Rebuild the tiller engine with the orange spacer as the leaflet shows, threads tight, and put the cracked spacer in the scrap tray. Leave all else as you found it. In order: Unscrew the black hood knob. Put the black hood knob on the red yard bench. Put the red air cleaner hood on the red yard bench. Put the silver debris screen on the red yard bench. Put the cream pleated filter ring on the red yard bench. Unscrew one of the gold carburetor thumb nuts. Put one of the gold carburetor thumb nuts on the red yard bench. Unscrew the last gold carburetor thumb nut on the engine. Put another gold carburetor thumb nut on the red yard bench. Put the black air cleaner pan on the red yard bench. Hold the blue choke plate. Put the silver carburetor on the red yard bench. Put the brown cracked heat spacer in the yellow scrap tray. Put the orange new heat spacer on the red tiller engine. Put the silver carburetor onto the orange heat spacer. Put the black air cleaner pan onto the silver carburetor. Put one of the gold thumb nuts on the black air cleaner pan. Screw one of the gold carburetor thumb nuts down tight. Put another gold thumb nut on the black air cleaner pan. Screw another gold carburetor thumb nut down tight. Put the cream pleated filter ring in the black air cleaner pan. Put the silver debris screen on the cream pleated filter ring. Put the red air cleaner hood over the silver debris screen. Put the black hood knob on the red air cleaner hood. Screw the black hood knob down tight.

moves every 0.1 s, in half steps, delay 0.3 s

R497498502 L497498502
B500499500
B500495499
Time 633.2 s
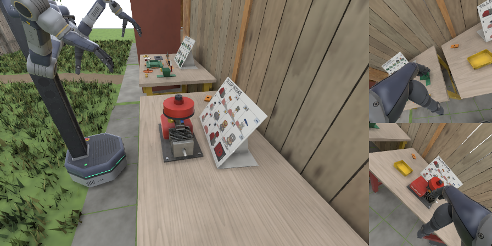C534 R412547414500600500591500541096t515488623i521606624m504606625r487607622l472604602e347548434 L409532571500600500409500459096t515512623i521394624m504394625r487393622l472396602e334534540

B501490498
L498500497 B502486497
B502481496
B502477495
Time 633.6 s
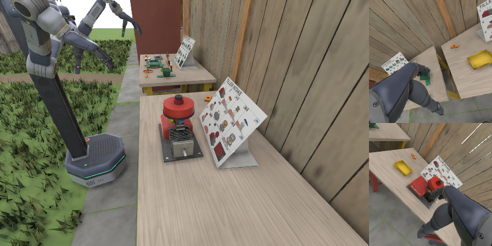C534 R412546414500600500591500541096t515488623i521606624m504606625r487607622l472604602e347548433 L410532570500600500409500459096t515512623i521394624m504394625r487393622l472396602e334534539

B503472495
B503468494
B503464493
B504461492
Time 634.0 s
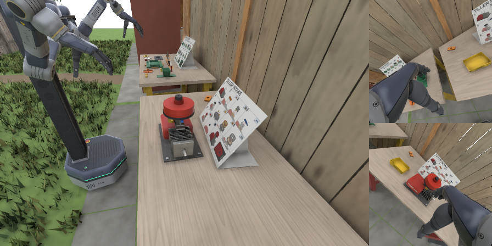C534 R415547404500600500592500540096t515488623i521606624m504606625r487607622l472604602e350548425 L415532560500600500408500460096t515512623i521394624m504394625r487393622l472396602e338534532

L497498499 B504458492
B504455491
B504451491
B505449490
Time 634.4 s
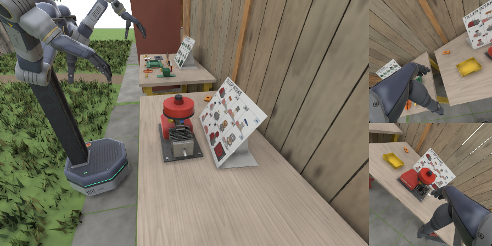C534 R420546387500600500593500538096t515488623i521606624m504606625r487607622l472604602e355548410 L423532543500600500407500462096t515512623i521394624m504394625r487393622l472396602e346534517

B505447489
B505445489
B505443489
B505443489
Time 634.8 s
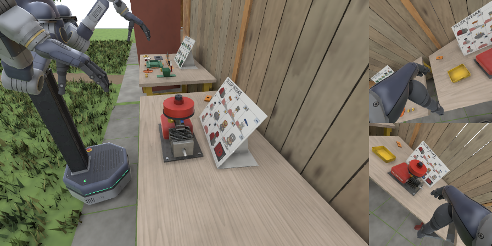C534 R426546364500600500594500535096t515488623i521606624m504606625r487607622l472604602e362548390 L434532520500600500406500465096t515512623i521394624m504394625r487393622l472396602e355534497

B505442489
B505442489
B505442488
B506442488
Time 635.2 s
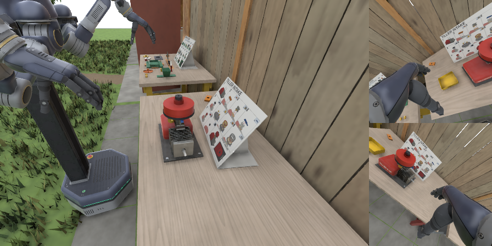C534 R432547337500600500595500532096t515488623i521606624m504606625r487607622l472604602e368548366 L446532493500600500405500468096t515512623i521394624m504394625r487393622l472396602e366534473

B506443489
B505444490
B505446490
B505448489
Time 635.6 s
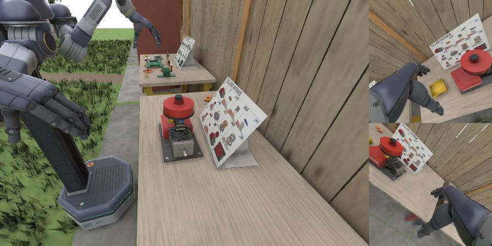C534 R437546310500600500596500529096t515488623i521606624m504606625r487607622l472604602e375548340 L456532465500600500404500472096t515512623i521394624m504394625r487393622l472396602e376534448

B504450490
B504453491
B504456491
B504459492
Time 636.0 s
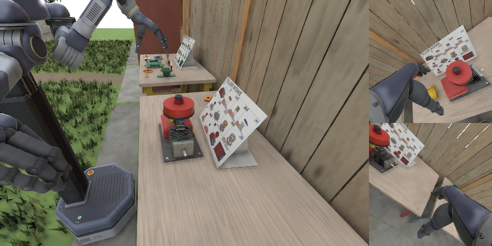C534 R442547284500600500597500525096t515488623i521606624m504606625r487607622l472604602e380548317 L466532439500600500403500475096t515512623i521394624m504394625r487393622l472396602e385534424

B503463493
B503467493
B503471494
B503475495
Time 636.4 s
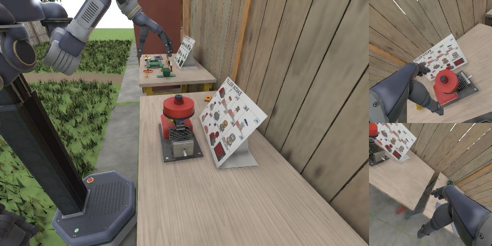C534 R444547264500600500597500523096t515488623i521606624m504606625r487607622l472604602e384548297 L472532418500600500403500477096t515512623i521394624m504394625r487393622l472396602e391534404

B502479496
B501483497
B501488498
B501493499
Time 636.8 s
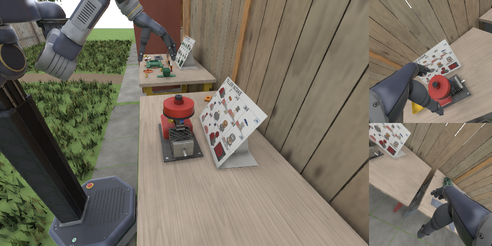C534 R446547250500600500598500521096t515488623i521606624m504606625r487607622l472604602e386548284 L476532404500600500402500479096t515512623i521394624m504394625r487393622l472396602e395534391

hold
hold
hold
hold
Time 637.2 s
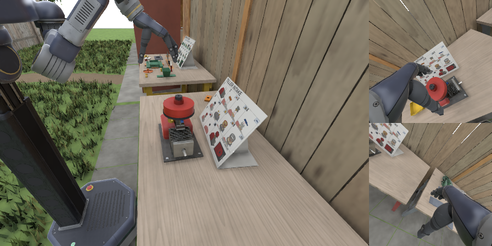C534 R446547245500600500598500521096t515488623i521606624m504606625r487607622l472604602e387548278 L478532398500600500402500480096t515512623i521394624m504394625r487393622l472396602e397534385

hold
hold
hold
hold
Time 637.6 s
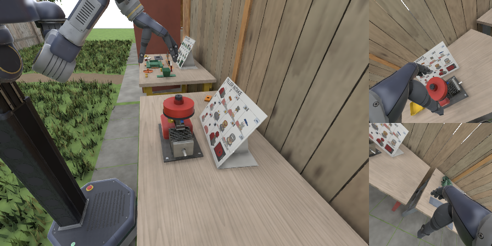C534 R446546246500600500598500521096t515488623i521606624m504606625r487607622l472604602e387548278 L477532399500600500402500480096t515512623i521394624m504394625r487393622l472396602e397534385

hold
R497498502
L500498504
L506496510501500497500
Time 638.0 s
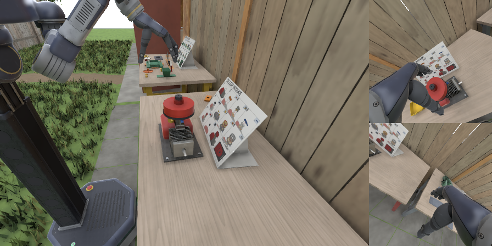C534 R446546246500600500598500521096t515488623i521606624m504606625r487607622l472604602e387548278 L478532399500600500402500480096t515512623i521394624m504394625r487393622l472396602e397534385

L513494520500498496500e519508511
L516492528500496496500e529514519
L520492535498498494500e534514523
L526490540498498494500e536514527
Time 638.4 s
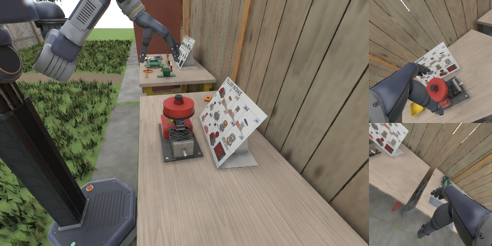C534 R446547245500600500598500521096t515488623i521606624m504606625r487607622l472604602e387548278 L479532400501600500402501480096t515512623i521394624m504394625r487393622l472396602e398534385

L529490548500496493500e543516534
L530490554501496490500e545520540
L532490560501498490500e546524546
L532490565503498491500e549524554
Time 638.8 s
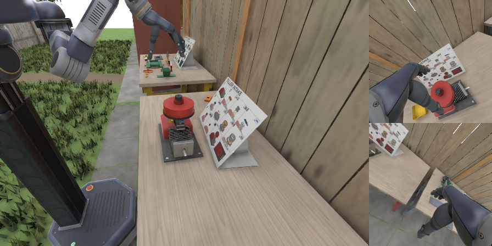C534 R446546246500600500598500521096t515488623i521606624m504606625r487607622l472604602e387548278 L485530408505600500403505477096t515512623i521394624m504394625r487393622l472396602e405537390

L532494572505498492500e551526565
L529496579505498492500e549528573
L527500583505498492500e546528580
L525504586506500494500e541528586
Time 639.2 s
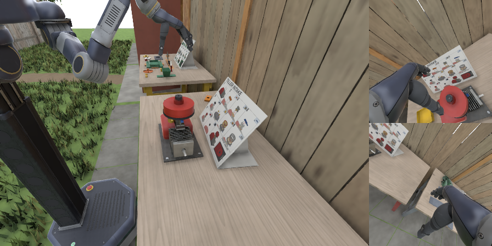C534 R446547245500600500598500521096t515488623i521606624m504606625r487607622l472604602e387548278 L493528421512599502404512475096t515512623i521394624m504394625r487393622l472396602e416541401

L520510590508502497500e535532594
L512516592509502499500e528530599
L507524596508502502500e519530600
L502530596508502505500e510530605
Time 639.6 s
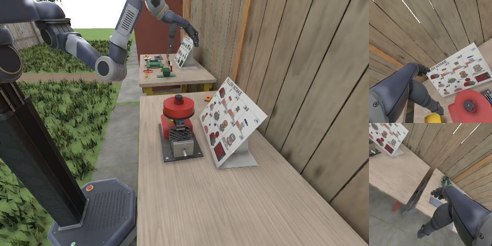C534 R446546246500600500598500521096t515488623i521606624m504606625r487607622l472604602e387548278 L500529440516598507405517476096t515512623i521394624m504394625r487393622l472396602e426547418

L495538596507504507500e501530609
L487546594506506510500e489530609
L479552592504506514500e480530606
L470558590503504515500e471528599
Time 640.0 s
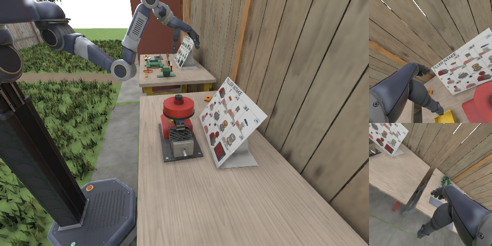C534 R446547246500600500598500521096t515488623i521606624m504606625r487607622l472604602e387548278 L502535461514598514404516479096t515512623i521394624m504394625r487393622l472396602e431554441

L464564588499504517500e462528596
L456566583496506517500e453526590
L449568576493506519500e448524581
L442570568491504520500e443522575
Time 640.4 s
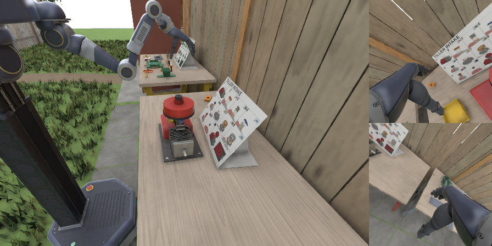C534 R446546246500600500598500521096t515488623i521606624m504606625r487607622l472604602e387548278 L496547481504599517402507483096t515512623i521394624m504394625r487393622l472396602e427561464

L437570562489504519500e440522565
L435566554488504518500e439520556
L434562545485504517500e439518549
L433560536484504515500e439518542
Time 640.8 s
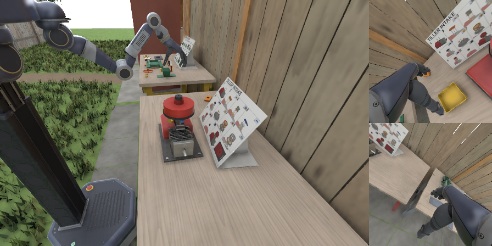C534 R446547246500600500598500521096t515488623i521606624m504606625r487607622l472604602e387548278 L485563497489599512401491487096t515512623i521394624m504394625r487393622l472396602e415566483

L434556531483504514500e441516533
L437550524483502514500e444514527
L440544517481502512500e449512521
L444538512482502509500e453512516
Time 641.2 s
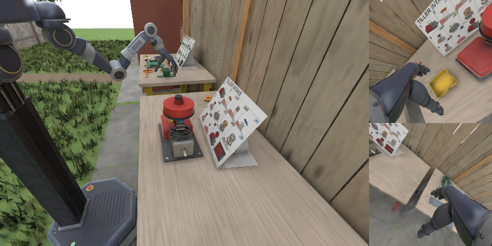C534 R446547246500600500598500521096t515488623i521606624m504606625r487607622l472604602e387548278 L470577505477597501403478492096t515512623i521394624m504394625r487393622l472396602e401571494

L450532508485500507500e457510511
L457526504487500506500e463508509
L463520502487500506500e471506507
L471516502489500505500e476504503
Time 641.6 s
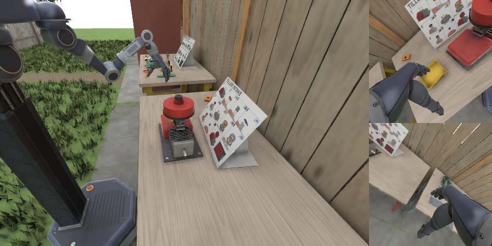C534 R446547246500600500598500521096t515488623i521606624m504606625r487607622l472604602e387548278 L457586508470595489405469497096t515512623i521394624m504394625r487393622l472396602e390574499

L478512502492500503500e482502502
L484508501496500500500e487502501
L491504501
hold
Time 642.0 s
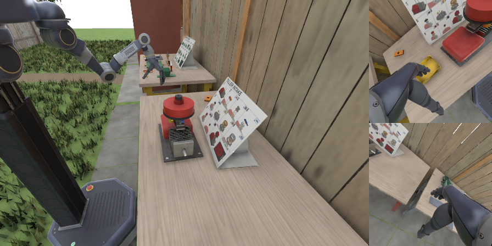C534 R446546246500600500598500521096t515488623i521606624m504606625r487607622l472604602e387548278 L450591508466592481406465500096t515512623i521394624m504394625r487393622l472396602e382576500

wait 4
L496498500
hold
hold
hold
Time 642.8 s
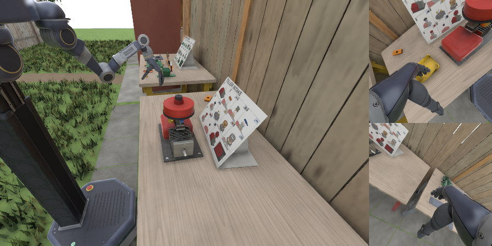C534 R446546246500600500598500521096t515488623i521606624m504606625r487607622l472604602e387548278 L449592508466592480406465500096t515512623i521394624m504394625r487393622l472396602e380576500

Le498494508
Le485482524
Le473472536
Le469464541
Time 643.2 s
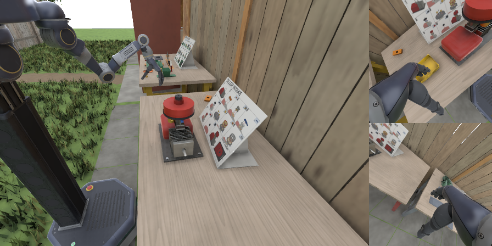C534 R446547246500600500598500521096t515488623i521606624m504606625r487607622l472604602e387548278 L448591508466592480406465500096t515512623i521394624m504394625r487393622l472396602e380576500

Le469460541
Le471456540
L498498501e474452538
Le476448537
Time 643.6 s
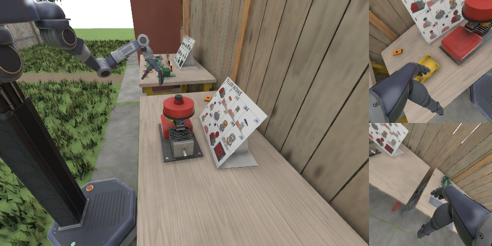C534 R446546246500600500598500521096t515488623i521606624m504606625r487607622l472604602e387548278 L448591508466592480406465500096t515512623i521394624m504394625r487393622l472396602e375571507

Le478442536
Le478440533
Le486452523
L497500502
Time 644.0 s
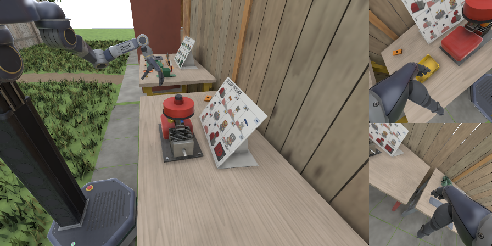C534 R446547246500600500598500521096t515488623i521606624m504606625r487607622l472604602e387548278 L449591508465592480406465500096t515512623i521394624m504394625r487393622l472396602e369560515

hold
hold
L498500501500502500500
B506500500
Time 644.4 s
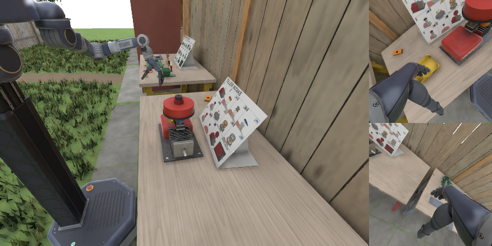C534 R446546246500600500598500521096t515488623i521606624m504606625r487607622l472604602e387548278 L448591508466592480406465500096t515512623i521394624m504394625r487393622l472396602e366551520

B518500500
L503500501 B530500500
B535500500
B532500499
B521500499
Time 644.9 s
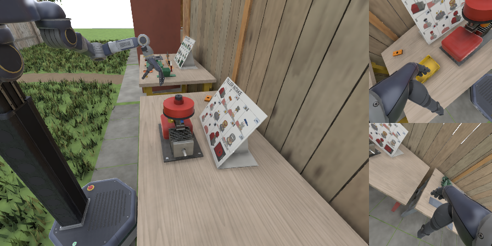C534 R448546246500600500598500521096t515488623i521606624m504606625r487607622l472604602e390548279 L450591509466592480406466501096t515512623i521394624m504394625r487393622l472396602e369551521

hold
hold
hold
hold
